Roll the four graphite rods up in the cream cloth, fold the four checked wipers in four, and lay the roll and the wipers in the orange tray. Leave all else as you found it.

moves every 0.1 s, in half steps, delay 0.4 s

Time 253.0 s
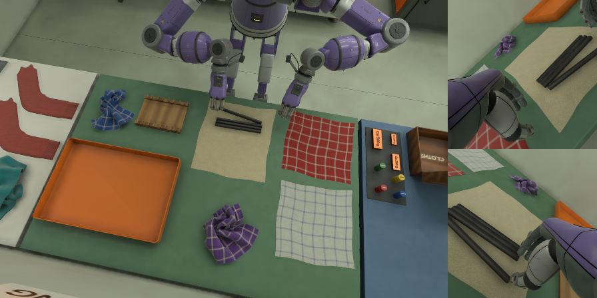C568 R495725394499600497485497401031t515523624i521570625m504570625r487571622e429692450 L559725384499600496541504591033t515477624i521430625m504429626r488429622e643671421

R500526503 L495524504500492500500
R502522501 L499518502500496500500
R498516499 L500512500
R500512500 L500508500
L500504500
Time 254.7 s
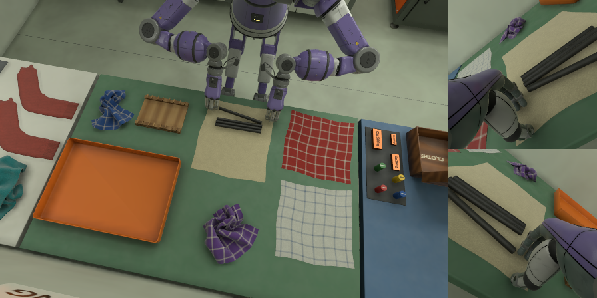C568 R491736399499600497481497402032t514523624i521570625m504570625r487571622e427694458 L549737387499600496519504598033t514478624i521430625m504429626r488429622e631684414

R500506500 Lt501498501
hold
Rt502501500
hold
Rt501503500i500498500m500498500r500497500 Lt501495499i500502500m500504499r500503500
R500506497t501504500i500495500m500495500r500495500 L500506497t501493499i500504500m500506499r500505500
R499506494r500495500 L501506496r500505500
R497506493t500504500i500495500m500495500r500495500 L500504493t500496500i500504500m500505500r500505500
R497506493t500504500i500495500m500495500r500495500 L500504493t500497500i500504500m500504500r500505500
R499506494i500495500m500495500r500495500 L499504494t500497500i500504500m500504500r500505500
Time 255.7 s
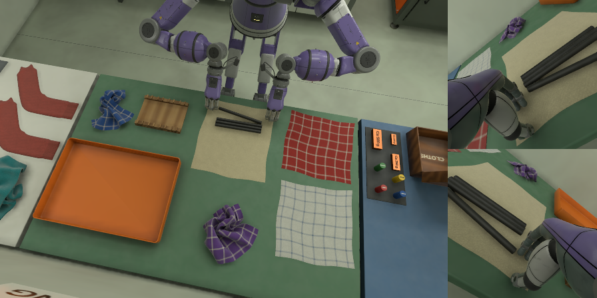C568 R491737399499600497481497402030t515524624i521569625m504569625r487569622e427694457 L549737387499600497519503598029t515475624i521431625m504431625r488430622e630684414

R499506494t500504500i500495500m500495500r500495500 L499504494t500497500i500504500m500504500r500505500
R499506494t500504500i500495500m500495500r500495500 L500504493t500497500i500504500m500504500r500505500
R497506493t501505500i500495500m500495500r500495500 L499504492t500497500i500504500m500504500r500505500
R497506493t501505500i500495500m500495500r500495500 Lt500497500i500504500m500504500r500505500
Rt501505500i500495500m500495500r500495500 L499504494t500496500i500504500m500504500r500505500
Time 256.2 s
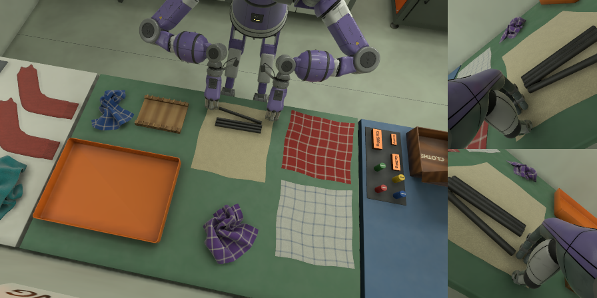C568 R491737398499600497481497402017t514528624i521560625m504560625r487560622e427694457 L549737386499600496519504598015t515469624i521438625m504439625r488439622e630684413

R499506494t500505500i500495500m500495500r500494500 L499504494i500505500m500505500r500506500
R497506493t500505500i500494499m500495500r500494500 L500504493t500496500i500505500m500505500r500506500
Rt500505500i500494499m500495500r500494500 Lt500496500i500505500m500505500r500506500
Rt501506500m500496500 L500504497i500505500m500505500
Rt501507500 Lt500496500i500505499m500504500
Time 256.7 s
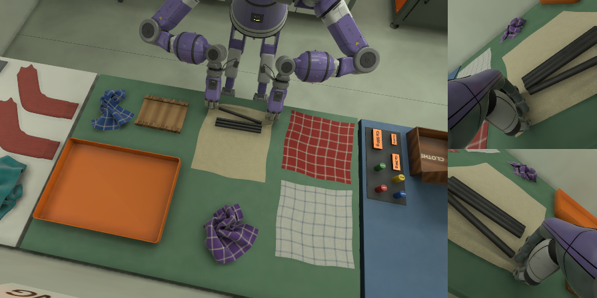C568 R491737397500600497481497402004t515534624i521553626m504552625r487552622e428694457 L549737384499600496519504598004t515464624i521444625m504446625r488447622e630684413

Rt501505499i499498500 Lt500496500i500505499m500503500
Rt502518494i498491497m501495498 L500506500t500496500
R498506499t504530486i498484492m501492495 Lt500494500
Rt505536481i498480489m501490494 Lt500493500
Lt500493499
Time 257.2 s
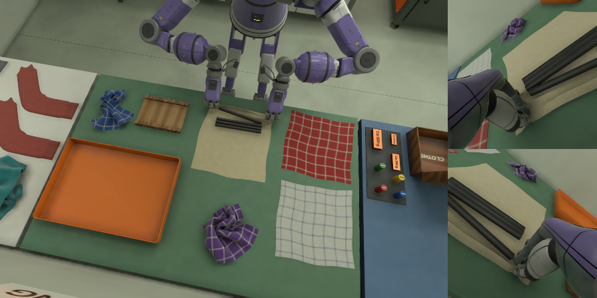C568 R491736396500600497481497402000t515537626i521549625m504547626r487547622e428694456 L549737384499600496519504598000t515461625i521450626m504452626r488453622e630684413

Rt506531483 Lt501490496i499506498m500503498
Ri497479489 Lt503475490i498514494m501507496
Lt505463482i497521490m501511494
L501508498t505462481i497522489m501511494
hold
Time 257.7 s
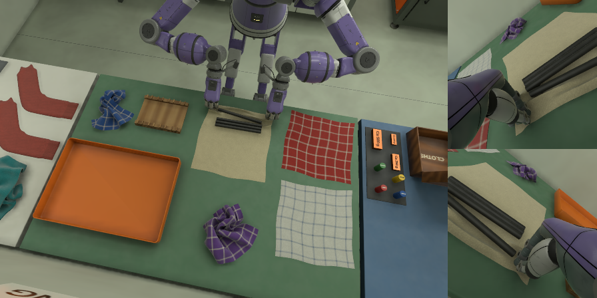C568 R490737396499600497481497402000t514544623i521548625m505545624r487547622e428694457 L549736384499600496519504598000t514459626i521451625m504452626r488453622e630684413

hold
hold
R500498497 L501502498
R498494496 L501498498
R499488492 L499492494
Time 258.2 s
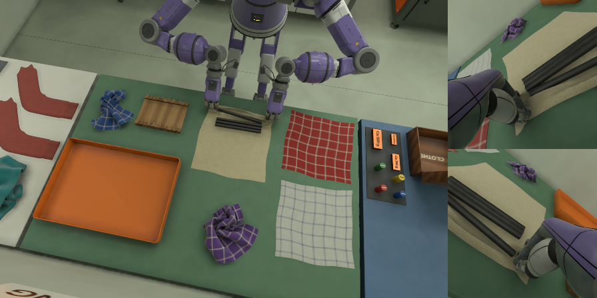C568 R490737396499600497481497402000t515544623i522549625m506545624r487547622e428694457 L549737383499600496519504598000t514455624i522451625m504453625r488453622e630684413

R497482490 L499486492
R498482489 L497484490
R498484489 L498486489
R498486486t504524488i497485493m499497497r500504500 L496488488503500500500
R497488483 L498488486t502502500i499500500m500497500r500496500
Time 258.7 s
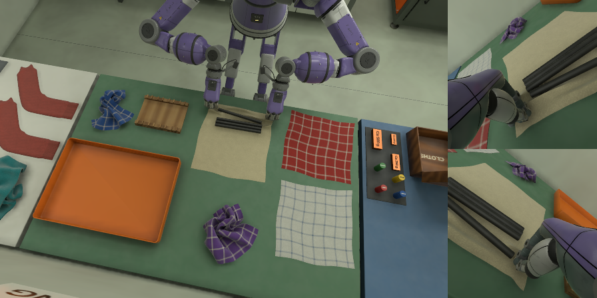C568 R490735395499600497481497402000t515544623i522549625m506545624r487547622e427694455 L549735382499600496519504598000t513454624i522451625m504453626r488453622e630684412

R495488482503500500500t503521490i497487494m499498497 L497488483t502503500i499499500
R498488482t501506497i498496498m499502500 L497488483503500500500
R497490481503500500500t501502499i499498499m499503501 L497490483t501498499i500502499
R497492481503500500500t501500499i500498499 L497490483503500500500t501493497i500504498m500501499
R497494483503500500500t500498499i500498499m500503501 L497492483t501496498i500502499m500500499
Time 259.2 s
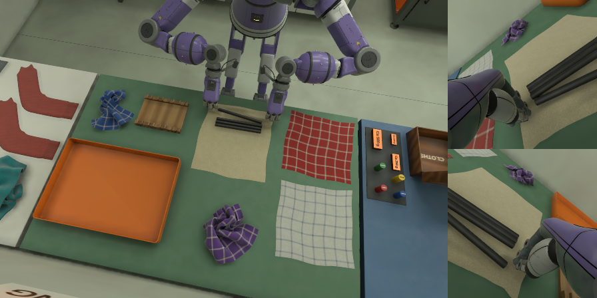C568 R489731391499600497481497402000t514546623i523549625m504546624r487550622e428692453 L548732380500600497519503598000t514457625i522449626m504452626r488452622e629682411

R498496486t500499500 L496496488503500500500
Ri500499500 L499500494t501496499i500503499
Lm500501500
R500500500m500499500 L500500500
hold
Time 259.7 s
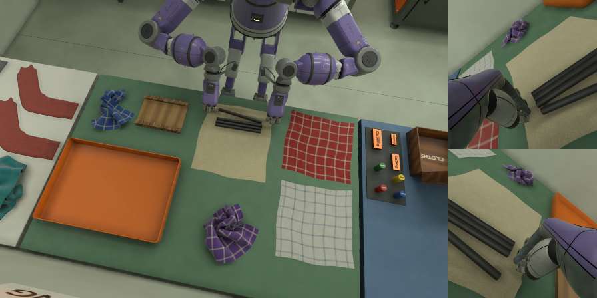C568 R489729387500600500481500402000t514542622i522550625m503550625r487550622e429691450 L547730375500600500519500598000t514457624i522448626m504450625r488449622e628681409

R500500500r500501500 L500500500
R503498502497500500500t501494501i500506501m499506501r500508501
R509496504493500500500t500481501i500519502m499516501r500517501
R516496509489500502500t501473501i500523501m500529502r500526500 Lt500497498
R519496511486502502500i499520500m501522500r501518499 Li499502499
R524494512483502503500i499513498m502513499
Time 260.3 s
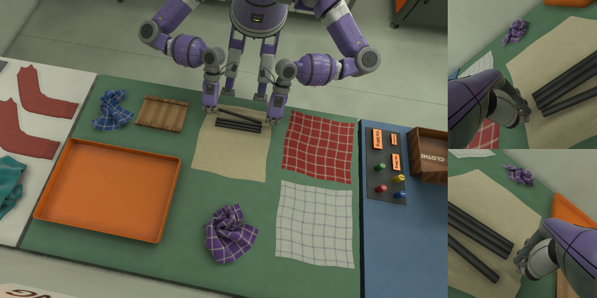C568 R488729386500600500481500402000t514542623i523551626m503550625r487551622e429691450 L547730375500600500519500598000t514457624i522448626m504450625r488449622e627681409

R526496511481500503500m501504498r500505499
R524500512482500505500i499503499e511514498
R520504509486500502500
R520516507489500502500
R517530507490500503500
